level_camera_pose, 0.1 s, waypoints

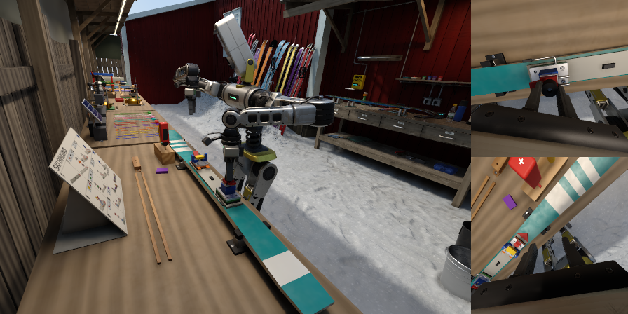R -221 222 1227, 0 100 0, 6 0 100, 49. L -3 356 743, 0 100 0, -11 0 99, 28. Base. Camera 515, 2 36 93, 100 -6 0
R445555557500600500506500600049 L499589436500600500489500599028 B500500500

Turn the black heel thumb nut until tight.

R445555557499600500507500600049 L499589436500600500488500599038
